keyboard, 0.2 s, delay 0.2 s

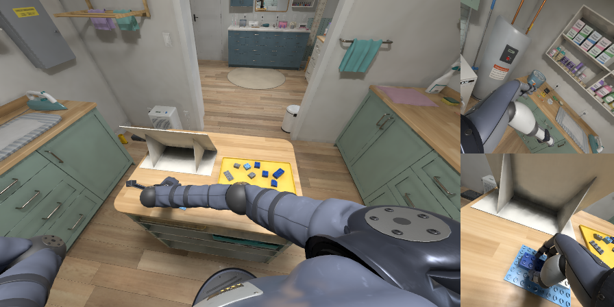R -299 670 369, -25 96 9, 31 0 95, 16, tips 15 25 124, 15 66 125, 7 45 63, -10 43 56, -22 41 51. L -657 136 41, -66 29 69, 71 -4 70, 96, tips 15 12 123, 21 -106 124, 4 -106 125, -13 -107 122, -28 -104 102. Base. Head -23 47. Camera 705, 0 74 68, 100 0 0

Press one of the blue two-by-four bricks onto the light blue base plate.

R> f2 x15
